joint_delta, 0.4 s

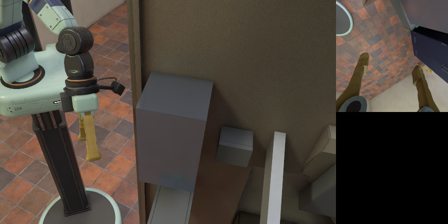R joints -37 15 110 -29 40 -38, 371 144 1207, 43 -7 -90, 90 10 42, 100. Torso joints 940. Camera 834 159 1739, -67 24 -70, 30 95 4

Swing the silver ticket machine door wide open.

R583560375730537373500
